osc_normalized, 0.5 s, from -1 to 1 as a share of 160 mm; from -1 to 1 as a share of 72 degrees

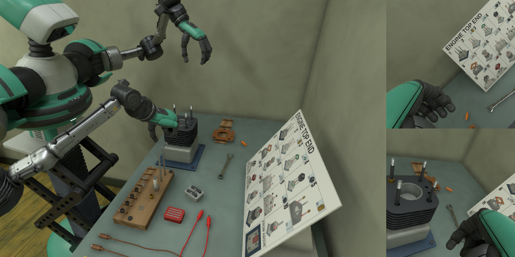R 468 -26 203, -14 20 -97, 71 70 4, 23, tips 15 18 125, 15 68 126, 6 44 74, -10 41 66, -21 39 59. L 503 231 394, 0 0 -100, -99 17 0, 52, tips 15 -13 124, 21 -81 126, 4 -81 125, -13 -81 122, -27 -83 109. Base. Camera 730 -597 582, -24 84 -49, 96 27 -1

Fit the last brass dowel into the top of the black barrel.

[0.002, -0.516, -0.498, -0.001, -0.001, 0.133, 0.74, 0.001, 0.029, 0.000, 0.002, -0.023, 0.000, 0.000, 0.000, 0.000, 0.000, 0.000, 0.000, 0.000, 0.000, 0.000, 0.000, 0.000, 0.000, 0.000, 0.000, 0.000, -0.10, 0.000, 0.000, 0.000, 0.000, 0.000, 0.000, 0.000, 0.000, 0.000, 0.000, 0.000, 0.000, 0.000, 0.000, 0.000, 0.000, 0.000, 0.000]
